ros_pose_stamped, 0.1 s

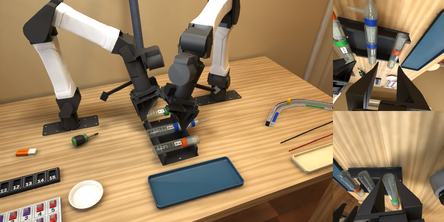R 166 -54 61, 24 24 -94, -96 -6 -26, 30. L 302 46 115, 2 -40 -92, 100 6 0, 50. Camera 895 -179 617, -77 23 -59, 29 96 -1
right_pose: {position: {x: 0.1660, y: -0.0538, z: 0.0607}, orientation: {x: -0.729, y: 0.663, z: -0.009, w: 0.169}}
right_gripper: {position: 0.0301}
left_pose: {position: {x: 0.3017, y: 0.0457, z: 0.1147}, orientation: {x: 0.672, y: 0.713, z: -0.140, w: 0.147}}
left_gripper: {position: 0.0498}

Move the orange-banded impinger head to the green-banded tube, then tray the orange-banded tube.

right_pose: {position: {x: 0.1670, y: -0.0527, z: 0.0499}, orientation: {x: -0.727, y: 0.665, z: -0.009, w: 0.172}}
right_gripper: {position: 0.0201}
left_pose: {position: {x: 0.3192, y: 0.0300, z: 0.1063}, orientation: {x: 0.673, y: 0.714, z: -0.132, w: 0.139}}
